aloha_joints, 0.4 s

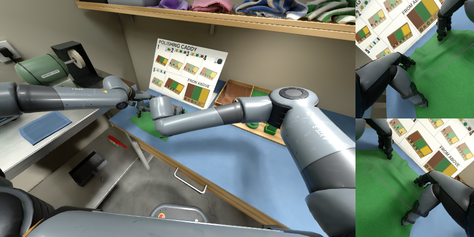R joints 83 30 -88 111 47 -94 120, 517 66 835, 2 0 -100, 95 -31 2, 96, tips 17 -13 122, 29 106 123, 6 107 125, -18 107 121. L joints 84 83 -100 116 76 -27 26, 590 214 834, 1 -2 -100, -83 56 -2, 96, tips 16 13 121, 29 -106 123, 6 -112 123, -18 -107 121. Torso joints 545. Base. Head 5 49. Camera 127 7 1298, 66 5 -75, 8 -100 0
[1.461, 1.443, -1.751, 2.022, 1.318, -0.474, 0.456, 1.00, 0.016, 0.013, 0.121, 0.029, -0.106, 0.123, 0.006, -0.112, 0.123, -0.018, -0.107, 0.121, 1.446, 0.523, -1.542, 1.936, 0.827, -1.640, 2.091, 1.00, 0.017, -0.013, 0.122, 0.029, 0.106, 0.123, 0.006, 0.107, 0.125, -0.018, 0.107, 0.121, 0.545, 0.000, 0.000, 0.000, 0.082, 0.849]

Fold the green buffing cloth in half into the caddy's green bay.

[1.460, 1.437, -1.752, 2.017, 1.324, -0.473, 0.450, 0.92, 0.017, 0.008, 0.123, 0.029, -0.106, 0.123, 0.006, -0.104, 0.126, -0.018, -0.107, 0.121, 1.443, 0.525, -1.543, 1.933, 0.828, -1.633, 2.087, 1.00, 0.016, -0.012, 0.122, 0.029, 0.107, 0.123, 0.006, 0.106, 0.125, -0.018, 0.107, 0.121, 0.545, 0.000, 0.000, 0.001, 0.081, 0.849]
